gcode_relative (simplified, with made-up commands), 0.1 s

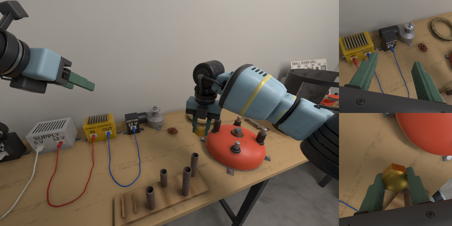R 646 -119 127, 0 0 -100, -39 -92 0, 34. L 577 226 325, 76 -21 -61, -26 -97 1, 54. Base. Camera 245 -1 435, 86 -1 -50, -1 -100 0

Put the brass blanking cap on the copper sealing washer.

T1 G91 G1 X1.6 Y-12.7 Z1.2 A0.0 B-0.5 C1.0 S0.2
